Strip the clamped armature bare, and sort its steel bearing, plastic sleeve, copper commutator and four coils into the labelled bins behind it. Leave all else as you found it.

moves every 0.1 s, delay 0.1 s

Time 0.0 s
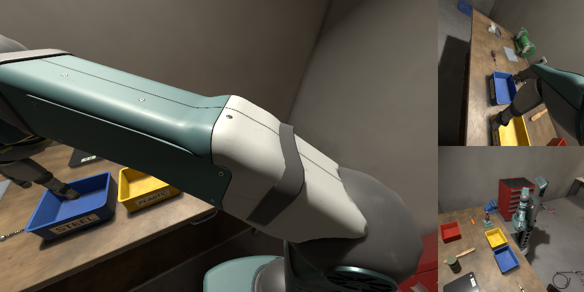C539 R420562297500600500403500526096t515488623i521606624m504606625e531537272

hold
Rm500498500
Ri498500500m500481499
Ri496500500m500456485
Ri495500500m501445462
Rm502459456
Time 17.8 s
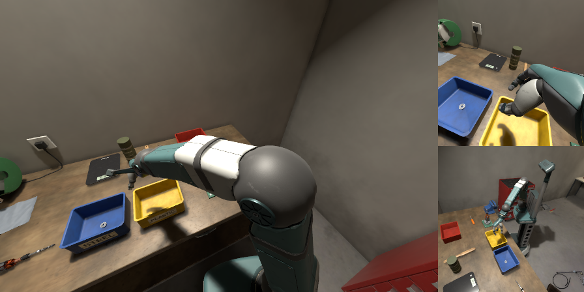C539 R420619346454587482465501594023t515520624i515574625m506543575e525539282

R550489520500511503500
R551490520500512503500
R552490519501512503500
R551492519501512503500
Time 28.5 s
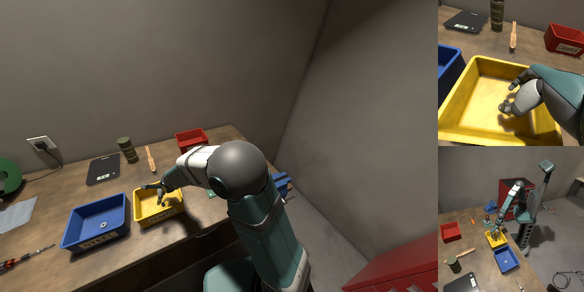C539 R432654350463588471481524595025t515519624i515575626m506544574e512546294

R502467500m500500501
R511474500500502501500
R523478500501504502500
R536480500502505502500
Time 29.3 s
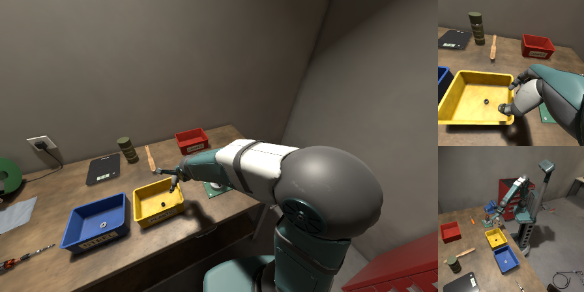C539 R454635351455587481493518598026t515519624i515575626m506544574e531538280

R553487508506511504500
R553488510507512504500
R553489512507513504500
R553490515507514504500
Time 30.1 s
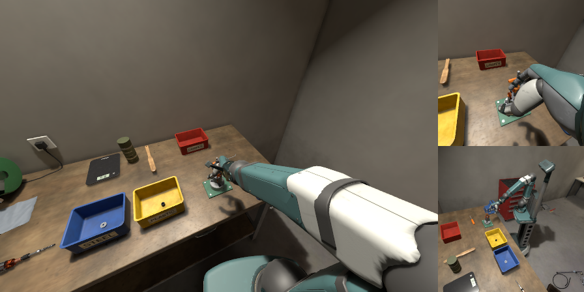C539 R499625364443580519532500595026t515519624i515575626m506544574e547537257

R531506527503510500500
R516514525502505500500
R502520520502501500500
R494521513502499500500
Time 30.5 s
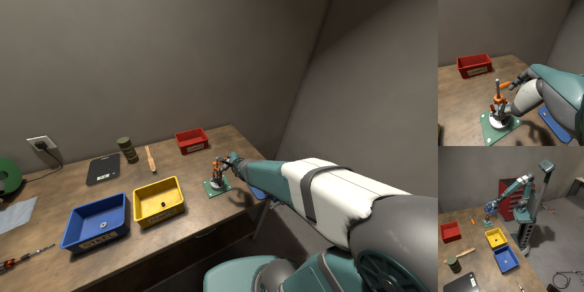C539 R506630374445579526540497592026t515519624i515575626m506544574e543536267

R490518508501498500500t500501500i500498500
R491514505t500508499i501491499m500500499
R493511504500499500500t500501500i500498500m500500499
R494509503500499500500t500501500m500501500
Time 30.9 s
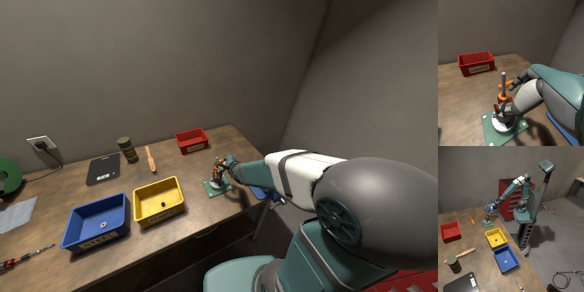C539 R502636377444579526538497593020t515522624i516570625m506543574e541536274

R495507502500499500500m500500501
Ri500501500
hold
R500500500
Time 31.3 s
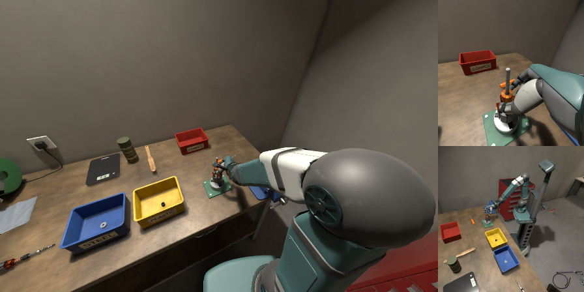C539 R501638378444579525537497593022t515521624i515573626m506544575e540537278

Rt500505500i500494500
hold
Rt500505500i500494500
Rt500504500i500494500
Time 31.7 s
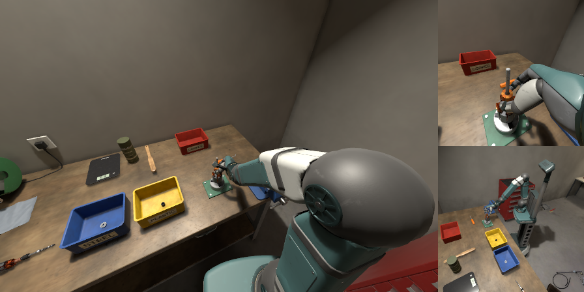C539 R501639378444579525537497593014t515526624i516567626m506544575e540537278

Rt500504500i500494500
Rt500504500i500493500
Rt500509498i501489497m500500499
Rt503528489i505471487m500500497
Rt506544476i510457472
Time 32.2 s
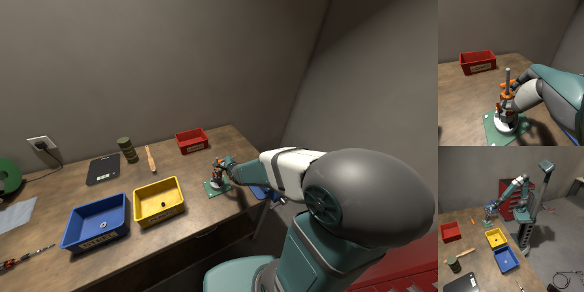C539 R501638378444579525537497593010t515528625i515563626m506544574e540537278

Rt507548471i511454467m500500497
Rt507549471i511453467m500500497
Rm500500497
Rm500500497
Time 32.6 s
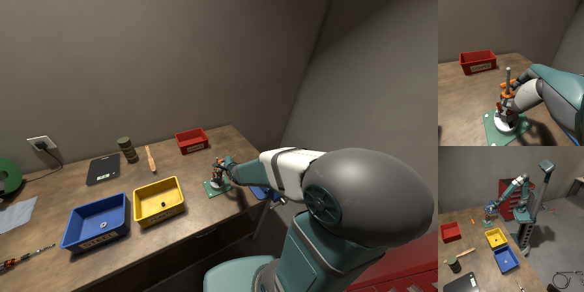C539 R501639378444579525537497593007t516531624i515563625m506544569e540537278

Rm500500497
hold
R500497501m500500497
R500493501
R500490501i512451467m500500497
R501487501
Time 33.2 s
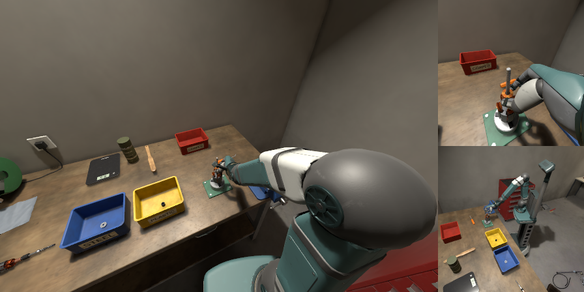C540 R501638377444579524537497593007t515531624i515563625m507544565e540537277

R501487500
Rm500501498
hold
hold
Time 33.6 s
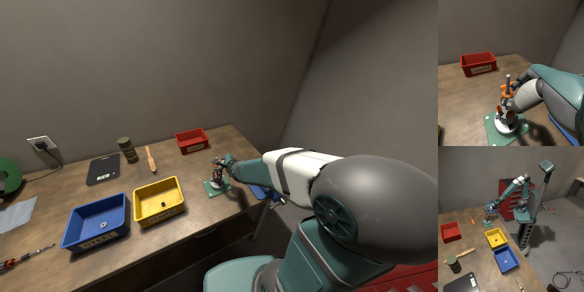C539 R500635378444579525537497593007t515532624i515563625m507545563e541536275

R501488500t506542477i510455473
R501476500t505536483i508460479
R501464500t504530487i507466484
R500458501t503523492i505473489
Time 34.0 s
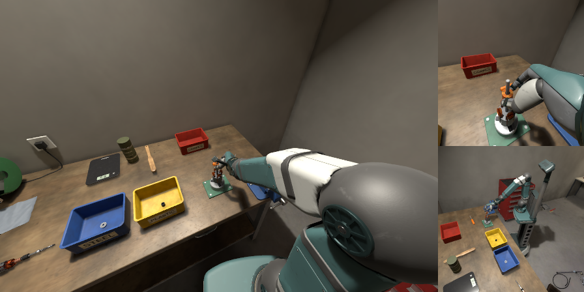C539 R501628378444579525537497593008t515531624i515563625m507545562e543536268

R500456500t502520493i504477491
R500457500t502518494i504479492
R500464500t501517495i503480494
R500474500t501516495i503482494
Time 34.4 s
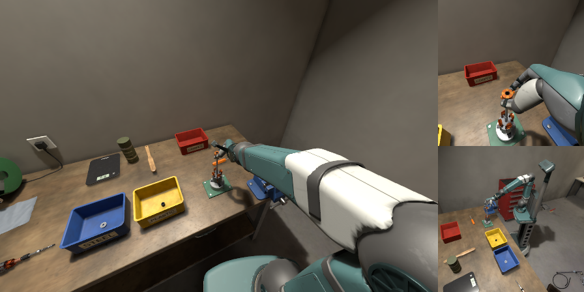C539 R501612378444579525537497593009t515530624i515563625m507545562e545537260

R499486500t501515495
Rt501515496i503484495
hold
hold
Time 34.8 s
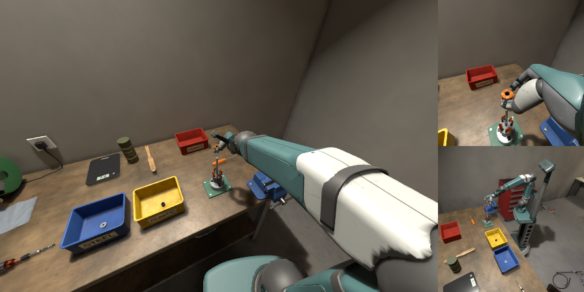C539 R500605378444579525537497593010t515529624i516562626m507545562e546537257

Rt502515496i502485495
B500500499
B503500492
B509500479
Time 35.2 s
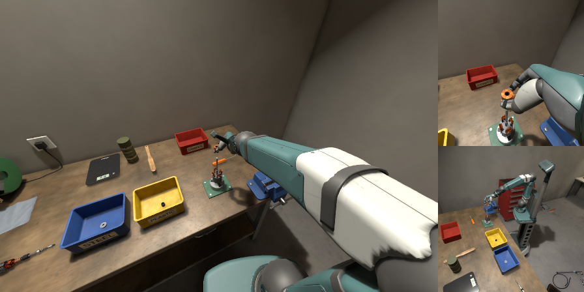C539 R500605378444579525537497593010t515528624i516562626m507545562e546537257

R501500501 B516499463
B522499449
R501500502 B526499439
R501500501 B529498432
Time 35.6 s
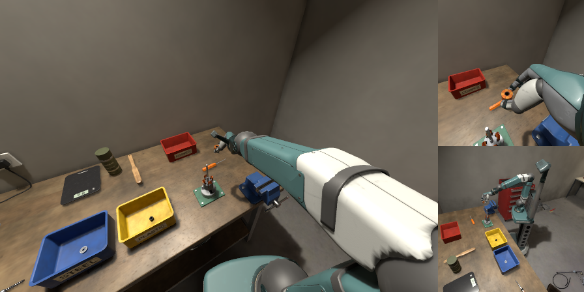C539 R501605378444579525537497593010t515528624i516562626m507545562e546537257

B530498428
B530498430
B529498435
B526499440
